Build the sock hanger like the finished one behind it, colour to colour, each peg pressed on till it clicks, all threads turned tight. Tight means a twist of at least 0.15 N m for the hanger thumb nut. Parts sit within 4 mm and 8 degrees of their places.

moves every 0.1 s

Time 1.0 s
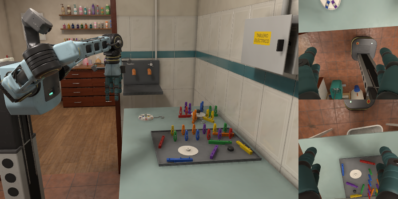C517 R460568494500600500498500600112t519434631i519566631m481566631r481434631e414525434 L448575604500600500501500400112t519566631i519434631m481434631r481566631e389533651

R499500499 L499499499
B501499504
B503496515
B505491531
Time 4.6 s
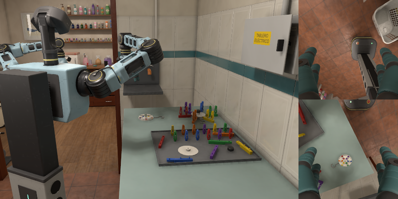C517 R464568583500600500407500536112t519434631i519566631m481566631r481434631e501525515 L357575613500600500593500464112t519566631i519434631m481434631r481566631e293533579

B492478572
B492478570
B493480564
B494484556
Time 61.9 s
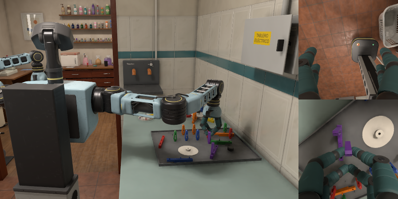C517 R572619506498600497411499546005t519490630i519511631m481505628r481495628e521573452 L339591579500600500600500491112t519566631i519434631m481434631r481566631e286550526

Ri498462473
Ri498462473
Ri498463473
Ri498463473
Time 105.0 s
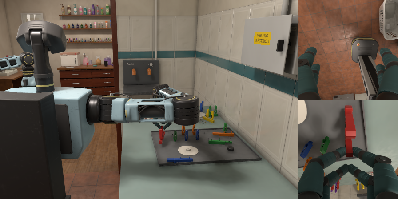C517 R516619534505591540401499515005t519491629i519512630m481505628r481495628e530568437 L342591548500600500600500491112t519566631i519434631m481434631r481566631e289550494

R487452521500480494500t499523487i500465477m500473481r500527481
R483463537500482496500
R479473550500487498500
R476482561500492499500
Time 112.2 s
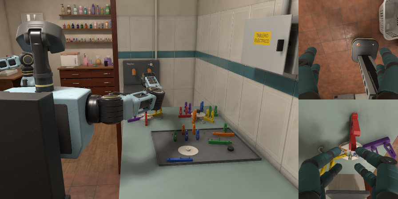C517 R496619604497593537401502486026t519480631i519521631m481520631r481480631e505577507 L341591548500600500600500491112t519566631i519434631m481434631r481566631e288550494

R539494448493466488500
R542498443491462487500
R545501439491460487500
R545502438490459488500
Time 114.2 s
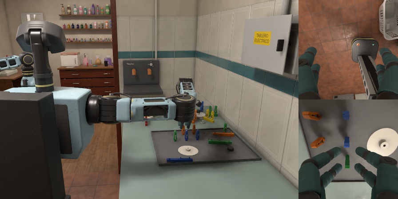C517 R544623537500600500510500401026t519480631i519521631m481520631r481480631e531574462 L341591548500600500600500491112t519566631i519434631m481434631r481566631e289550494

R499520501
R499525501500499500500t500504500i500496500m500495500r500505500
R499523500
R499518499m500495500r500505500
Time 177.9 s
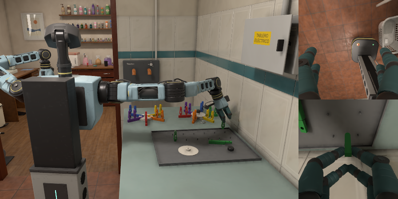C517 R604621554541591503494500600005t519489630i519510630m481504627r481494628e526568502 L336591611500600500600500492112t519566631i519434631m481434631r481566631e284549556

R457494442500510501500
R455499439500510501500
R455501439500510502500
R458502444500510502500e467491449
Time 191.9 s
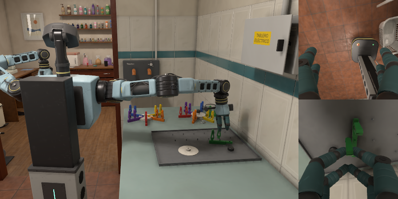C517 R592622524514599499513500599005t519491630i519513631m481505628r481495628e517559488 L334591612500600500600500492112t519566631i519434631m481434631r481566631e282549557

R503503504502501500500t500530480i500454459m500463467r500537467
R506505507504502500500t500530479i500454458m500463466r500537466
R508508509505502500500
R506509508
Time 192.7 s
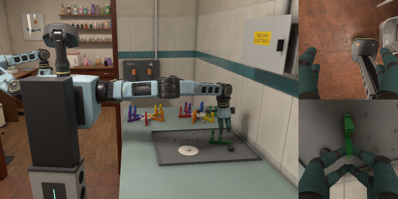C517 R595627527513599504515494599005t519492630i519512630m481504628r481495628e519562492 L334591612500600500600500492112t519566631i519434631m481434631r481566631e282549557

R501512499
R502514499
R503515500
R503514500
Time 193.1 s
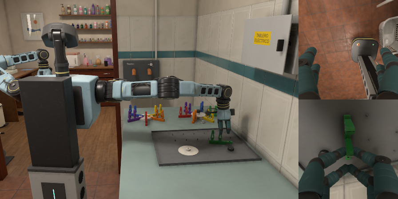C517 R595628527514599505516493599005t519492629i519512630m481504628r481495628e520563493 L333592612500600500600500492112t519566631i519434631m481434631r481566631e282549557

R502514500t500531478i500455461
hold
hold
hold
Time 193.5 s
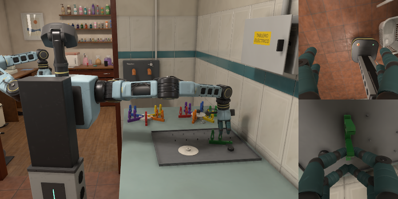C517 R595629527513599505516493598004t518493628i519514630m481504628r481495628e520563493 L333592612501600500600499492112t519566631i519434631m481434631r481566631e282549557

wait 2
R502509500t500527483i500456466m500466471r500535471
R502505500t500525485i500458469m500468474r500532474
R502496501499499499500t501524486i500460472m500469476r500531476
R502486501498497499500t501523487i500461474m500470478r500530478e499499497
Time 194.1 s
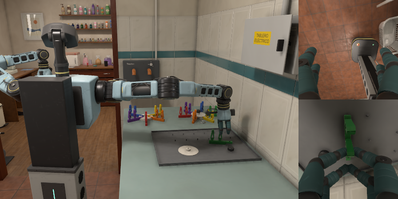C517 R595629527513599505515493599005t518493629i519514630m481505628r481495628e520563493 L333592612500600500600500492112t519566631i519434631m481434631r481566631e282549557

R502471502497491499500i500462475m500471479r500529479
R500456503495483500500t500523487i500463475m500472479r500528479
R494448508493471500500t500522487i500463476m500472480r500528480
R488448515491460501500m500473480
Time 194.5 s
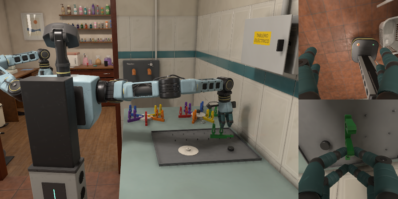C517 R596617528513599502499498600005t519493629i519514631m481505628r481495628e520561494 L334591612500600500600500492112t519566631i519434631m481434631r481566631e282549557

R480455526490450502500
R471465536490443503500t500521488i500464477m500473481r500527481
R460477546490439503500e501497506
R451487554491438503500e502499507
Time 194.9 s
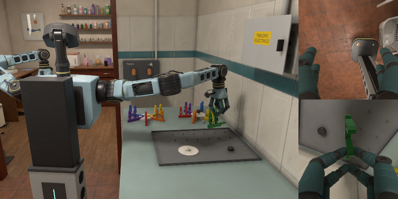C517 R588605539510599498443507582005t519493629i519514631m481505628r481495628e520558496 L334591612500600500600500492112t519566631i519434631m481434631r481566631e282549557

R444494558492438503500e503503508
R440498559493438504500e505506513
R438500559493438504500
R437501558493438505500
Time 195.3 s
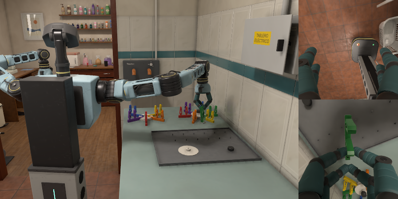C517 R571604559509599495404510526005t519493629i519514631m481505628r481495628e522560500 L334591612500600500600500492112t519566631i519434631m481434631r481566631e282549557

R437502556493438505500
R437502554494438505500
R438501553494438506500
R438501551494438506500
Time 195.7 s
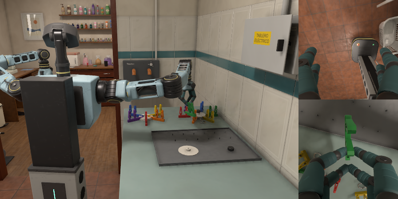C517 R551604578508599493410504457005t519493629i519514631m481505628r481495628e525564510 L334591612500600500600500492112t519566631i519434631m481434631r481566631e282549557

R440500550494438506500
R442500548495439507500
R443500547495439507500e494523556
R445500547495439507500t499521488i501464478m500474482e490511554 Le500498499
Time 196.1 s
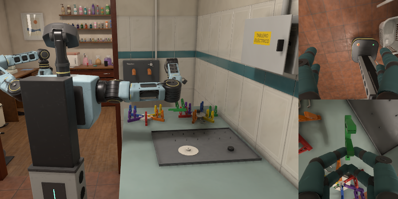C517 R533605595506599491458494409005t519493629i519514631m481505628r481495628e525574527 L334591612500600500600500492112t519566631i519434631m481434631r481566631e282549557

R446499547495439507500i501464478e487500554
R448497546496439507500i501464478e484495551
R450497546496439507500i501464477e480493552
R452497547496439508500i501464477e476493552
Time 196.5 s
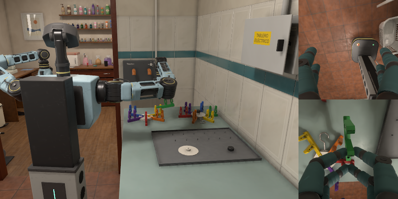C517 R516605611504599489526488404005t518493629i519514631m481505628r481495628e521574544 L334591612500600500600500492112t519566631i519434631m481434631r481566631e282549557

R454498548496439509500t501521488i501464477e471487551 Le501499501
R455499549497439509500i501464477e466479550
R457499549497440509500e461478547
R460498549498442509500i501464477
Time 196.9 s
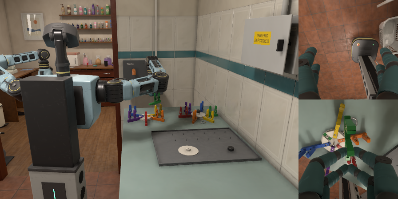C517 R502605628503599486582490444005t518493629i519514631m481505628r481495628e511568561 L334591612500600500600500492112t519566631i519434631m481434631r481566631e282548557

R465498545498448508500i501464477
R470499539499455507500i501464477
R477500529499466506500i501464477
R484500520500476504500i501464477
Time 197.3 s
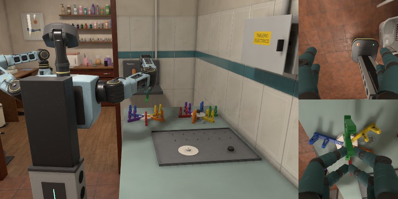C517 R492604642502599484600497494005t519493629i519514631m481505628r481495628e496565575 L334592612500600500600500492112t519566631i519434631m481434631r481566631e282548557

Ri502464477
R496500504501493501500i502464477
Ri502464477
Ri502464477
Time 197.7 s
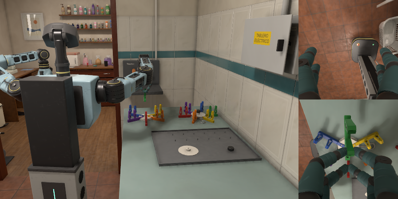C517 R490604645502599485600499507005t519493629i519514631m481505628r481495628e491564577 L334591612500600500600500492112t519566631i519434631m481434631r481566631e282548557

Ri502464477
Ri502464477
Ri502464477
R501500498i502464477
Ri502464477
R501500497i502464477
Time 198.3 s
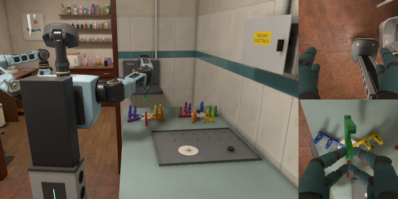C517 R490604645502599485600499507005t519493629i519514631m481505628r481495628e491564577 L334591612500600500600500492112t519566631i519434631m481434631r481566631e282548557

Ri502464477
Ri502464477
Ri502464477
Ri502464477
Ri502464477
R500502498i502464477
R499505498501500499500i502464477
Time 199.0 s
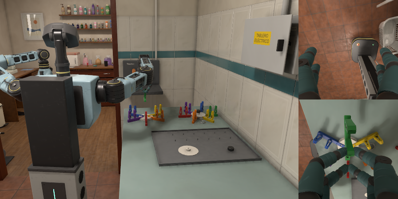C517 R490604645502599485600499507005t519493629i519514631m481505628r481495628e492564577 L334591612500600500600500492112t519566631i519434631m481434631r481566631e282548557

R498512497502500497500i502464477
R497519496503499495500i502464477
R498528496504499495500i502464477
R498535496504498495500t499521488i502464477
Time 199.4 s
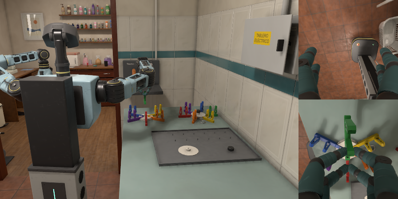C517 R489610644507599488600494507005t519493629i519514631m481505628r481495628e495567575 L334591612500600500600500492112t519566631i519434631m481434631r481566631e282548557

R499537497i502464477
R499537497i502464477
R499531498i502464477
R499523498t501521488i502464477
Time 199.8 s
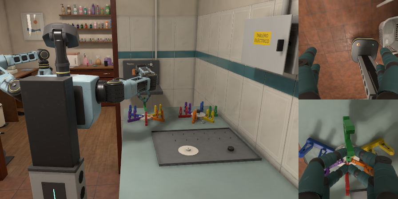C517 R489622644510599490599491508005t517493629i519514631m481505628r481495628e498572574 L334591612500600500600500492112t519566631i519434631m481434631r481566631e282548557

R500514498i502464477
R500507498i502464477
Ri502464477
Ri502464477
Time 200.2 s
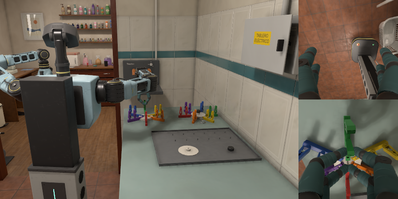C517 R489626644509599490599491508005t518493629i519514631m481505628r481495628e498574574 L334591612500600500600500492112t519566631i519434631m481434631r481566631e282548557

Ri502464477
Ri502464477
Ri502464477
R501500499501501500500i502464477
R501501499i502464477
R501503499502501500500i502464477
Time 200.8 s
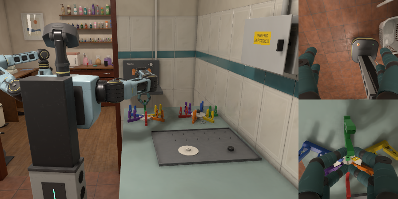C517 R489626644509599490599491508005t518493629i519514631m481505628r481495628e498574573 L334591612500600500600500492112t519566631i519434631m481434631r481566631e282548557

R501504498i502464477
R501505498i503464477
R500506498500501500500i503464477
R500506499500502500500i503464477
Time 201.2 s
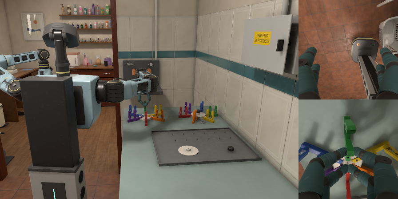C517 R489628644509599491599491507005t518493629i519514631m481505628r481495628e499575573 L334591612500600500600500492112t519566631i519434631m481434631r481566631e282548557

R500506499500503500500i503464477
R501504499500503500500i503464477
R501503499500503500500i503464477
Ri503464477
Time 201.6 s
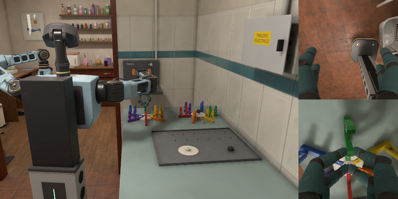C517 R489630644509599491600491503005t518493629i519514631m481505628r481495628e499575573 L334591612500600500600500492112t519566631i519434631m481434631r481566631e282548557

Ri503464477
Ri503464477
Ri503464477
Ri503464477
Ri503464477
Rt500511495i502480491m500486492r500514492
Rt500501500i500501500m500501500r500501500
Rt500498500i500502500m500502500r500498500
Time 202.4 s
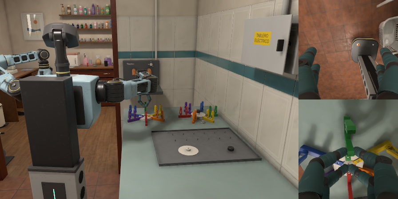C517 R489630644509599491600491503008t518492629i519516631m481507629r481494628e499575573 L334591612500600500600500492112t519566631i519434631m481434631r481566631e282548557

Rt500496500i500504500m500504500r500496500
Rt500491501i500506500m500508501r500491501
Rt500489502i500506500m500510502r500490502
Ri500502500m500509502r500491502
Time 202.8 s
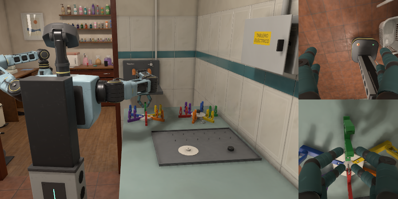C517 R489630644509599491600491503024t518482631i519522631m481515630r481485630e499575573 L334591612500600500600500492112t519566631i519434631m481434631r481566631e282548557

Rm500507502r500493502
hold
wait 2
Rm500501500r500499500
R500497498
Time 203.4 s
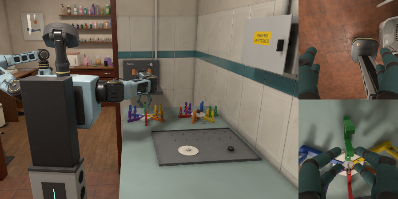C517 R489630644509599491600491503026t518480631i519521631m481520631r481480631e499575573 L334591612500600500600500492112t519566631i519434631m481434631r481566631e282548557

R500493498
R501488496501504500500
R502483492502509500500
R505480483503518500500
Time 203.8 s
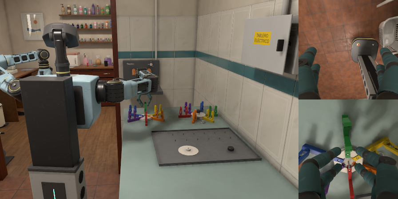C517 R490626642509599492600491497026t518480631i519521631m481520631r481480631e500574572 L334592612500600500600500492112t519566631i519434631m481434631r481566631e282548557

R509479471504528500500
R515482458505539499500t500493500i500506500m500507500r500493500
R520489447505549499500
R524494439505555498500
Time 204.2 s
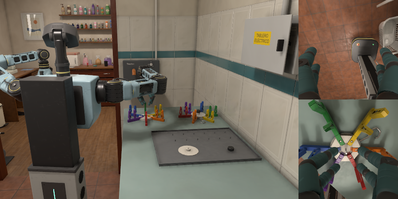C517 R494621629507600494589491455036t518474631i519526632m481526631r481474631e511573561 L334591612500600500600500492112t519566631i519434631m481434631r481566631e282548557

R526498435504559499500
R528500433504560499500
R530501433504561499500
R531500434503561499500
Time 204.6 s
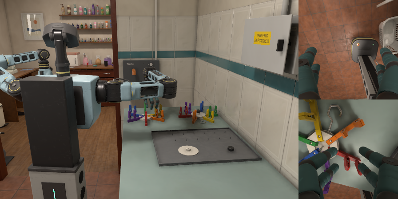C517 R503621608505600497541495409038t518473631i519527631m481527631r481473631e522573540 L334591612500600500600500492112t519566631i519434631m481434631r481566631e282548557

R533500435503561499500
R534500435503561500500
R536500435503561500500
R537500435502561500500e497495428
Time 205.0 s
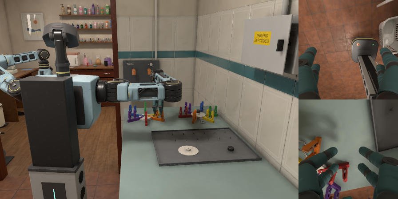C517 R513621587503600498474499403039t518473631i519527631m481527631r481473631e525571516 L334591612500600500600500492112t519566631i519434631m481434631r481566631e282548557

R539499435502561500500e491498429
R540500434502561500500
R541500433502560501500
R542500432502560501500
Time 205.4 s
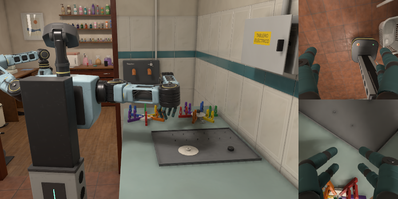C517 R526621566502600499419501441039t518473631i519527631m481527631r481473631e520570493 L334591612500600500600500492112t519566631i519434631m481434631r481566631e282548557

R543500431501560501500e470499441
R542499434501557501500e470499451
R537500440501551501500e472501460
R530500451500541501500e478501471
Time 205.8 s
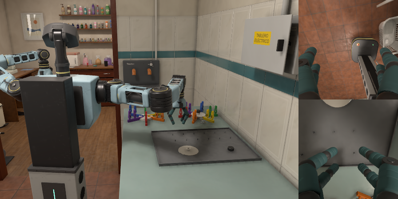C517 R538621545500600501400500499039t518473631i519527631m481527631r481473631e510570475 L334591612500600500600500492112t519566631i519434631m481434631r481566631e282548557

R522500463500530500500
R514499476500519500500
hold
R503499494
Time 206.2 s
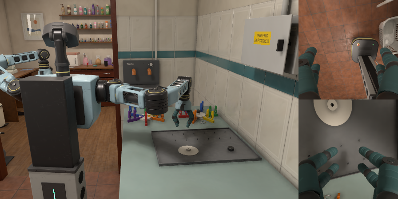C517 R543621537500600501402500520039t518473631i519527631m481527631r481473631e506570470 L334591612500600500600500492112t519566631i519434631m481434631r481566631e282548557

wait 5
R499500500
hold
hold
hold
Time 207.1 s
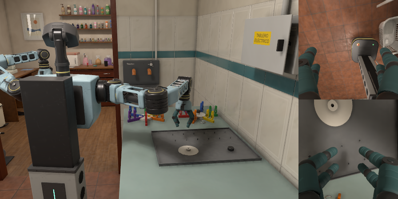C517 R543621537500600501402500521039t518473631i519527631m481527631r481473631e506570470 L334591612500600500600500492112t519566631i519434631m481434631r481566631e282548557

B499500500
B491497499
R499499499 B476493497
B463490495
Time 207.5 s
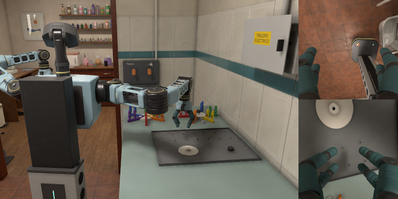C517 R543621534500600500402500521039t518473631i519527631m481527631r481473631e506570465 L335592610500600499600500492112t519566631i519434631m481434631r481566631e283548553

B458488495
B462489496
B475493497
hold
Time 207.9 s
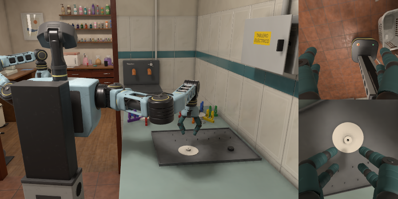C517 R548621512500600502403499522039t518473631i519527631m481527631r481473631e509570448 L340590590500600501600500491112t519566631i519434631m481434631r481566631e287548539

hold
hold
hold
hold
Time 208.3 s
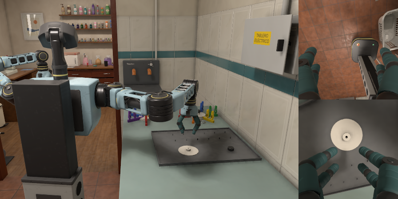C517 R547621516500600500403500522039t518473631i519527631m481527631r481473631e509570448 L339592595500600500600500491112t519566631i519434631m481434631r481566631e287548539

hold
hold
hold
hold
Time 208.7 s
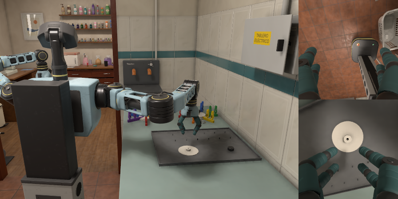C517 R547621515500600501403500522039t518473631i519527631m481527631r481473631e509570448 L340591593500600500600500491112t519566631i519434631m481434631r481566631e287548539

hold
hold
R500504498
R500511498
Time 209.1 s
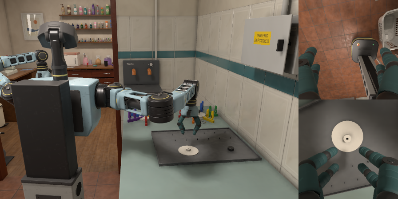C517 R547621515500600501403500522039t518473631i519527631m481527631r481473631e509570448 L340591593500600500600500491112t519566631i519434631m481434631r481566631e287548539

R500521498
R500530498
R501537498e501504501
R501539498e502507501
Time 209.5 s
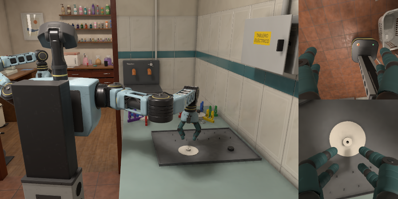C517 R547630515500600500403500522039t518473631i519527631m481527631r481473631e509570448 L340591593500600500600500491112t519566631i519434631m481434631r481566631e287548539

R501536498
R500530498
R499523498
R499515499
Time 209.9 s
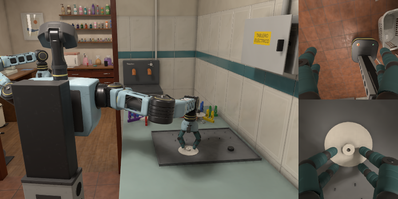C517 R548641514500600500403500522039t518473631i519527631m481527631r481473631e510572449 L340591593500600500600500491112t519566631i519434631m481434631r481566631e287548539

hold
hold
hold
R500502499t500506500i500494500m500494500r500506500
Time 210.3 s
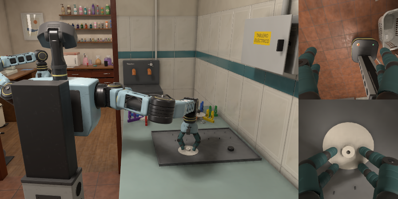C517 R547642514500600500403500522039t518473631i519527631m481527631r481473631e510572449 L339591593500600500600500491112t519566631i519434631m481434631r481566631e287548539

Rt500512500i500488500m500488500r500512500
Rt500512500m500488500r500512500
Rt500506500i500493500m500495500r500505500
R500503499500500500500t500506498i500491497m500491497r500509497
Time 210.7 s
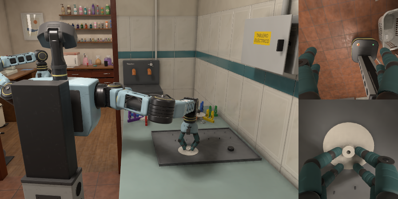C517 R548642514500600500403500522021t518482632i519519631m481517631r481483631e510572449 L339591593500600500600500491112t519566631i519434631m481434631r481566631e287548539

Rt500511495i500483493m500484493r500516493
Rt500515493i500477489m500479489r500521489
Rm500485492r500515492
Rt501516494i500477490m500488494r500512494
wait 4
